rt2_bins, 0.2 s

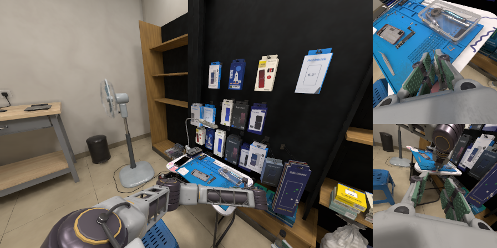R 530 29 90, 46 86 -20, 88 -47 0, 40. L 703 297 39, 44 62 -65, 81 -58 0, 13. Camera 89 68 690, 64 69 -33, 73 -68 0

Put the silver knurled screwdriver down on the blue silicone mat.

0 128 128 128 128 128 128 162 128 128 127 128 128 128 202
